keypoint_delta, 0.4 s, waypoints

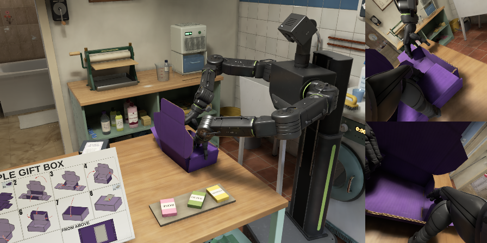R 15 700 1411, 7 99 -13, -98 4 -20, 81, tips 13 -13 102, 18 92 103, 4 93 104, -10 93 100, -24 90 84. L 64 703 1224, 6 100 2, 43 0 -90, 61, tips 12 0 105, 18 -80 106, 3 -66 104, -10 -70 102, -21 -77 91. Base. Camera 765, -1 41 91, 100 3 0

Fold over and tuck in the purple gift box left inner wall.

R498501500500500500500501500t500500500i500500500m500500500r500501500l500501499 L499524494494499516508499486t503457496i499524501m500511498r500503500l498504501 B500500500
